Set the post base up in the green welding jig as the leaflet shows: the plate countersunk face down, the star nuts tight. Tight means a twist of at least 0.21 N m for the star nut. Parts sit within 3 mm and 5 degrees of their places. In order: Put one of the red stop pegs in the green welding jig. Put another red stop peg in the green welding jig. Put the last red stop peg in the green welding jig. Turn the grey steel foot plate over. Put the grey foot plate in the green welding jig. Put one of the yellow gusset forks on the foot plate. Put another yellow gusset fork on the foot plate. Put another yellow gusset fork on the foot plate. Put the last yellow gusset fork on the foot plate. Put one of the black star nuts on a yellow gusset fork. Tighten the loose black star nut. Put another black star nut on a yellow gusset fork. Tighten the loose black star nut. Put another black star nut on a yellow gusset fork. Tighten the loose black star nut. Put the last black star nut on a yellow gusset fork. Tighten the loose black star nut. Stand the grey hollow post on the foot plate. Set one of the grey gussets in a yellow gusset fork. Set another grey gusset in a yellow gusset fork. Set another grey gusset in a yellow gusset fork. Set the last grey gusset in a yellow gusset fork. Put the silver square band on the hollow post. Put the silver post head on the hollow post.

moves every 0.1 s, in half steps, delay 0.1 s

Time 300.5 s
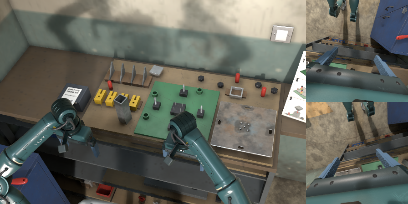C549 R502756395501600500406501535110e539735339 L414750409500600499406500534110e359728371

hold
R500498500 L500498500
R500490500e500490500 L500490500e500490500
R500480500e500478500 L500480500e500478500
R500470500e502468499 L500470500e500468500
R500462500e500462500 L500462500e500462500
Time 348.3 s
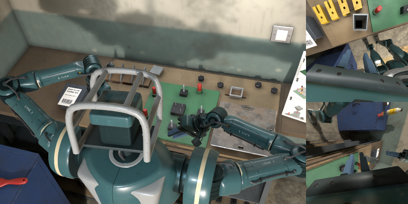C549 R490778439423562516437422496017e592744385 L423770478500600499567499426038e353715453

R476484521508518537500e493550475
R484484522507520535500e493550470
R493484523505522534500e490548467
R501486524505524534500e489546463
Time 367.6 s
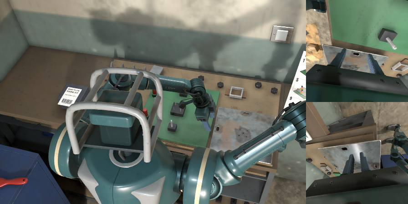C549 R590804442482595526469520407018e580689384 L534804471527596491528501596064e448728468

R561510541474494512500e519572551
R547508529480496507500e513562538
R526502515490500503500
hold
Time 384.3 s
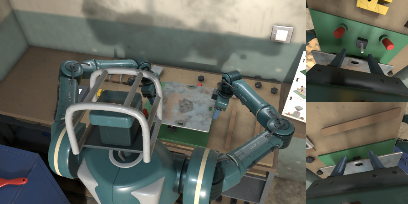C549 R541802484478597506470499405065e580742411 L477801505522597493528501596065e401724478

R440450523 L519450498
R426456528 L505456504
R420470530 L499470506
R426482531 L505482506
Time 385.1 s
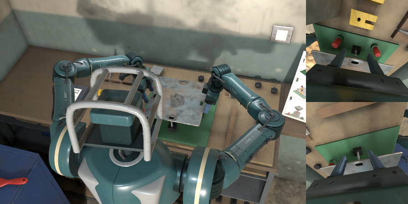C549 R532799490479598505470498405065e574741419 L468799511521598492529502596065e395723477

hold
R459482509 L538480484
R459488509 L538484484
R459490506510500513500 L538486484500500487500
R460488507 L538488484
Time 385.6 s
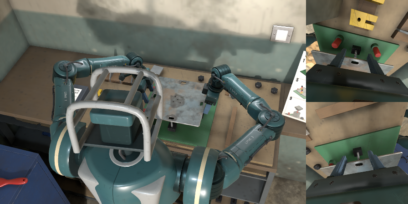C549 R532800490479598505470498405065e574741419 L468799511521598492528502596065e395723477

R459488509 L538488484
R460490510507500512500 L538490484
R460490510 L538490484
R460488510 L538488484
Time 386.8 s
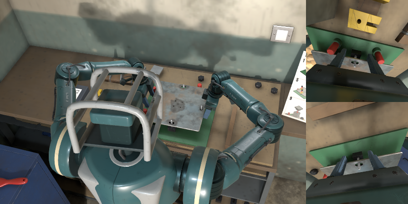C549 R531808490479597506470499405065e574745418 L468806510520598493529501596065e396727477

R460488510 L539488485
R460488510 L538488484
R458488511 L538490484
R458488511 L539488485
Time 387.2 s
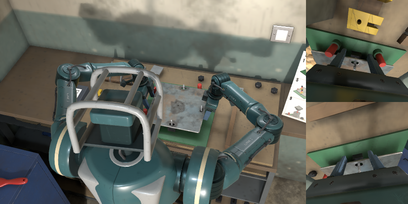C549 R532810490478597506470499405065e574746418 L468809510520598493528501596065e397728478

R460488510 L539488485
R460488510 L539488485
R460488510 L538490484
R458488511 L538490484
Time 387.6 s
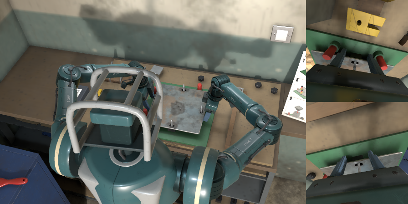C549 R532813490478597506470499405065e574747418 L468811510520598493528501596065e397729478

R460492510 L539490485
R460496510 L539494485
R460502510 L539498485
R500500500500500500500 L500500500500500500500
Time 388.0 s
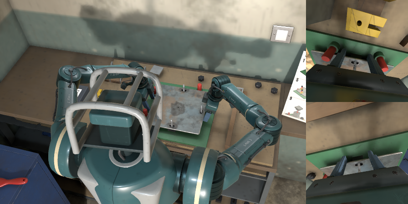C549 R531813490478597506470499404065e573747418 L468812510521598493528501596065e398730478

hold
hold
hold
hold
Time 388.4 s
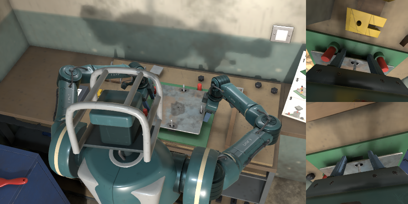C549 R531813490478597506471499404065e573747418 L468812510520598493529501596064e398730478

hold
R507496500 L494496502
R512492496 L488492504
R511476492 L491476504
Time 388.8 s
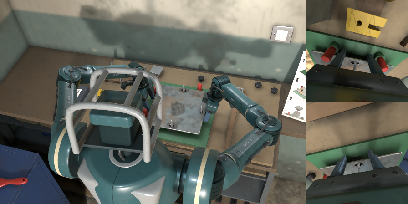C549 R532813490478597506470499404064e574747418 L468812510521598493528501596064e397730478

R509460486499498498500 L494458502500502500500
R514444462499494496500 L484438505503512500500
R521436439500492493500 L464430509504524502500
R526434422499490488500 L435448517508544504500
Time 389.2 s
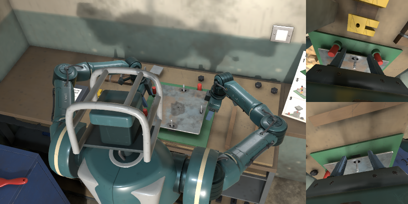C549 R535805486479598505472499404064e578744414 L465804511521598493532500595064e394726477

R528436414499488488500 L414478522512562506500
R528438411499486488500 L401502528515570506500
R530438410496486488500 L399514526515572506500
R530438410496488488500 L399518526512574506500
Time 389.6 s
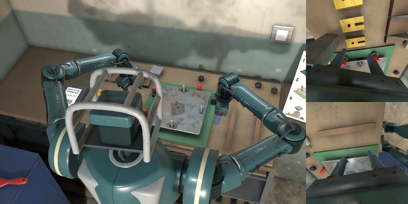C549 R540791468487599505481502402064e587736401 L448797516515599494567494574064e383724474

R528438411496488488500 L401518528510574507500
R529440413496488488500 L399518529509574508500
R528444418496488491500 L399518526509574508500e468502484
R522456436497490492500 L404518525509572508500e471502485
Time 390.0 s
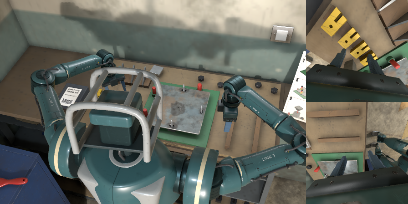C549 R547778449496600502489502401064e593731387 L427801522508600495596494528064e374727470

R515468454495492494500e508482464 L411514525508566507500
R508482474e502484483 L427512520505554506500
Re502498493 L448510514504538505500
L475506507502520503500
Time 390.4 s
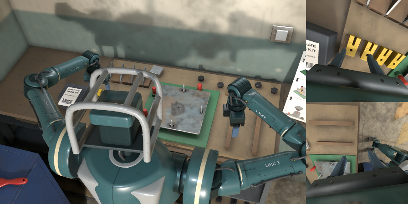C549 R550771439500600500495500400064e594727379 L409804526502600498599497484064e368727467

L492500503
hold
hold
L500500500500500500484
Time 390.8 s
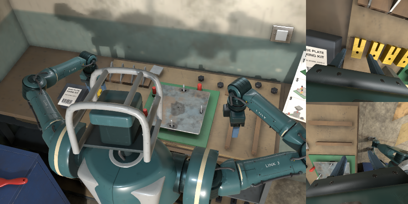C549 R550771439500600500495500400064e594728379 L404805527500600499596499471064e367728467

hold
hold
hold
L502502499
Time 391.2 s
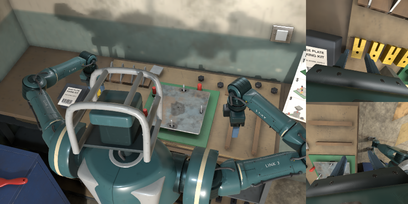C549 R550771439500600499495499400064e594728379 L404805527500600499596499471048e367728467

L503514500500498500500
L504526499
L503536500
L502538499498500501500
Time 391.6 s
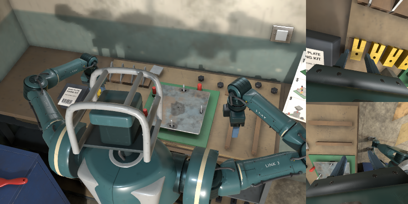C549 R550771439500600499495499400064e594728379 L405809527500600499596499472048e368729467

L500534500
L500526500
hold
L500504500
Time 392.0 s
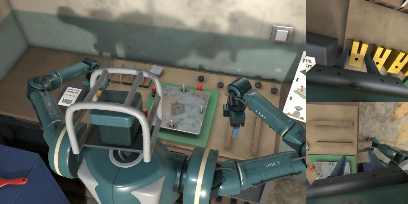C549 R550771439500600499495499400064e594728379 L405816527500600498596500472048e370732468

hold
hold
L500500500500500500460
L500500500500500500460
L500500500500500500460
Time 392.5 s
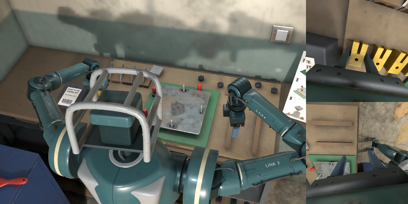C549 R550771439500600499495499400064e594728379 L405816527500600499596500472040e370732468

L502500499500500500464
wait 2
L502488499
L503468500
R500500500 L520446500
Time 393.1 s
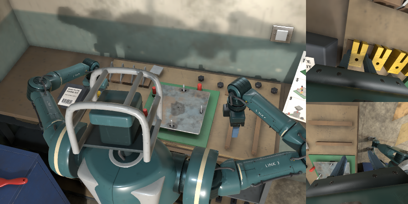C549 R550771439500600499495499400064e594728379 L405815527500600498596500472036e370732468

L550432493
L579440485
L597458482
L606474477
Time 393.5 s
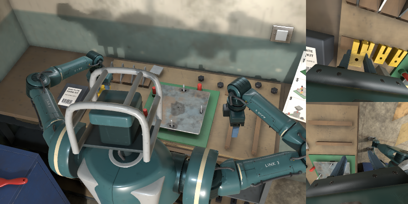C549 R550771439500600499495499400064e594728379 L415804526500600499596500472036e371727469

L609478478
L607480476
L609480475
L607480469e566486518
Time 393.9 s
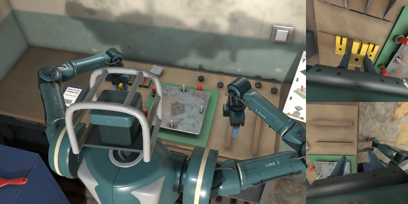C549 R550771439500600499495499400064e594728379 L435800522499600498596500472036e383725474

L601480458e562480513
L593478444
L586478432
L580478424
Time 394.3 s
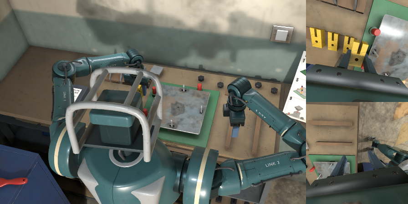C549 R550771439500600499495499400064e594728379 L459795512499600499596500472036e396722477

L574480419
L572480416
L573480414
L572484416
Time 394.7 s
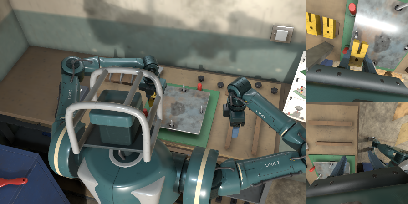C549 R550771439500600499495499400064e594728379 L476792495499600499596501472036e406719477

L568490418
L555504433499502498500
L534522459e538504497
L514526482
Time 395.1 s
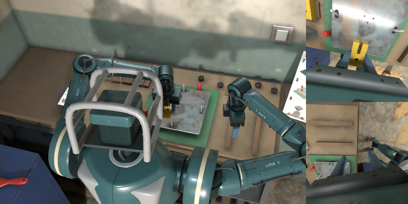C549 R550771439500600499495499400064e594728379 L490790478499600499596501472036e418717477

L504512495
hold
hold
hold
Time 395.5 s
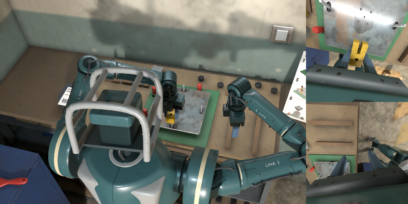C549 R550771439500600499495499400064e594728379 L492794476499600499596500471036e420718476

L498502501
L498506501
L500510500503498500500
L500510500
L499508498
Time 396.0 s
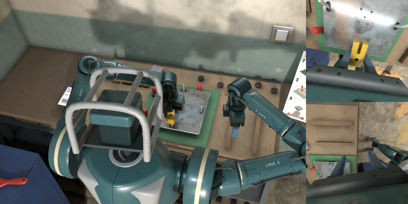C549 R550771439500600499495499400064e594728379 L492795476499600499596500472036e421719477

L500508500
L500508500
L500508500
L500508500
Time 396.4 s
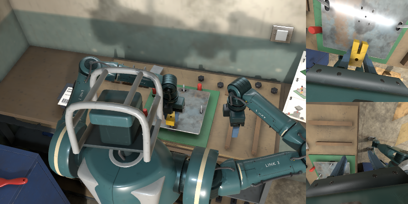C549 R550771439500600499495499400064e594728379 L492798476499600500596501472036e421720477

L500508500
L499508498
L499508498
L500508500
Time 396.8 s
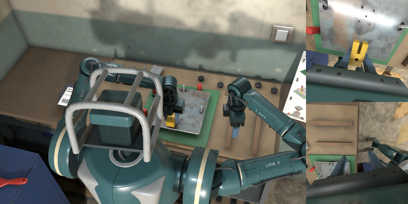C549 R550771439500600499495499400064e594728379 L492800476499600500596501472036e421721477

L500508500
L500510500
L502508499
L502508499
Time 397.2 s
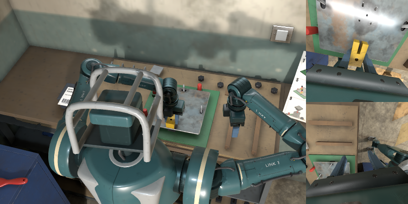C549 R550771439500600499495499400064e594728379 L492803476499600500596501472036e422723477

L500508500
L500508500
L500508500
L500508500
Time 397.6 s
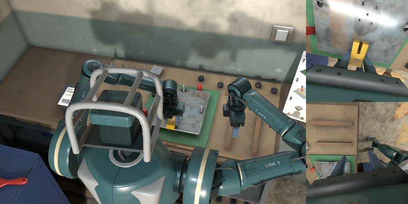C549 R550771439500600499495499400064e594728379 L492806476499600500596501472036e422724477

L500508500
L499508498
L500510500
L500512500
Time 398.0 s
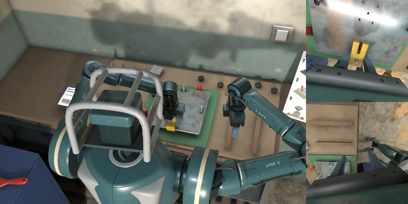C549 R550771439500600499495499400064e594728379 L492808476499600500596501472036e423725477

L500498500
hold
hold
hold
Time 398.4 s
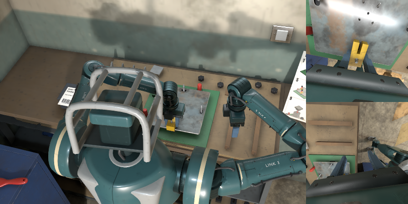C549 R550771439500600499495499400064e594728379 L492808476499600500596501472036e423725477

hold
hold
L500500500500500500515
L500500500500500500512
hold
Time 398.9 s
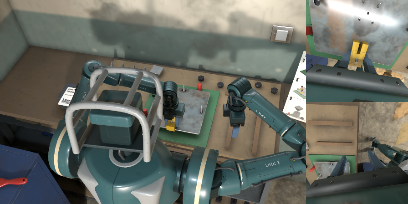C549 R550771439500600499495499400064e594728379 L492808476499600500596501472036e423725477

hold
hold
L500486500
L498466501
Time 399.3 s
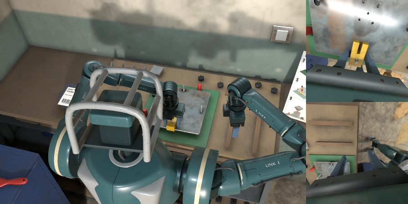C549 R550771439500600500495499400064e594728379 L492808476499600500596501472048e423725477

L490442507
L479428516497500500500
L455444534494500502500
L432474549491500504500
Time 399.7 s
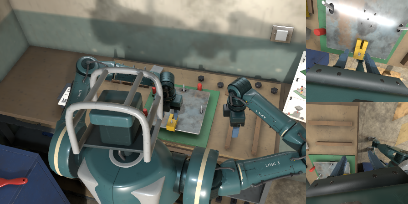C549 R550771439500600500495500400064e594728379 L489795478499600498596500472048e418720477

L419500559490500503500
L417514560490500503500
L416520558490500503500
L417520560491500504500
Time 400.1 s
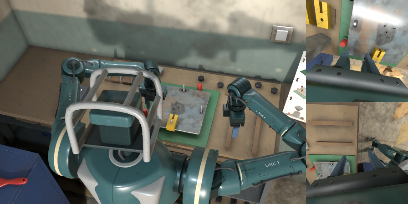C549 R550771439500600500495500400064e594728379 L472795491497600491596500472048e405721478

L419522559491502504500
L419520559490502503500
L417520560490500503500
L417520560491500504500
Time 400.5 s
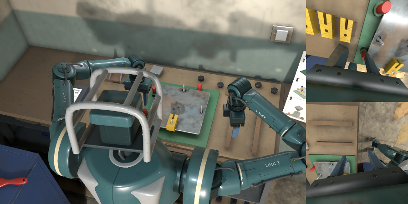C549 R550771439500600500495500400064e594728379 L454799503495598483596500471048e395725477

L421520555491500504500e489510498
L425518554491500504500e497512500
L438514544492500503500
L456512531
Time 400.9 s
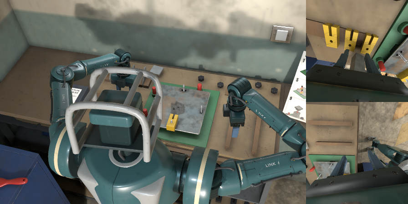C549 R550771439500600500495500400064e594728379 L439803514493597476596500471048e391728477

L476506518498500501500
hold
hold
L500500500
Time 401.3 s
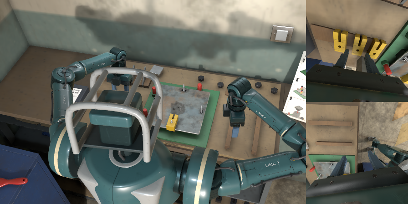C549 R550771439500600500495500400064e594728379 L433805518493596474596499471048e392731477

hold
L500510500
L502524499501500502500
L502534499
L502538499
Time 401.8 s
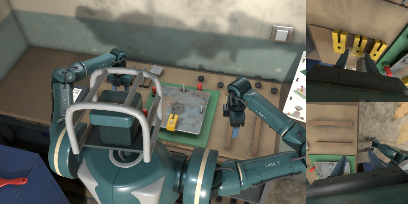C549 R550771439500600500495500400064e594728379 L433806518492596474596500471048e392732477

L502534499
L502528499
L500514500
L500506500
